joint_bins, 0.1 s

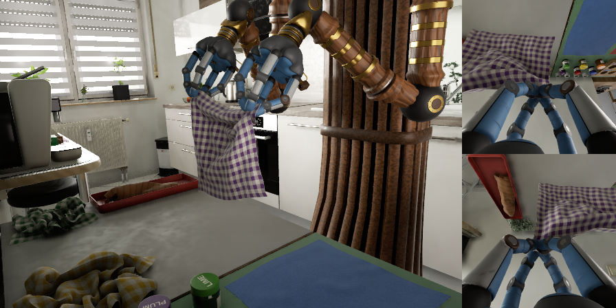R joints -63 -9 42 145 -8 -102 -26, 549 -146 1076, 61 0 -79, 56 70 43, 5, tips 0 -12 175, 10 -2 174, -2 12 174, -12 1 174. L joints -15 -8 -13 139 -20 -93 -26, 551 92 1046, 65 0 -76, -54 71 -46, 5, tips 0 14 176, 13 2 174, -1 -11 174, -12 -1 174. Torso joints 493. Base. Camera 1007 630 1100, -58 -79 -22, -80 60 -5

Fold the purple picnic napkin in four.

128 127 127 129 129 125 129 0 128 128 128 128 128 128 128 128 128 128 128 128 127 122 128 128 127 134 130 0 128 128 128 128 128 128 128 128 128 128 128 128 128 128 128 128
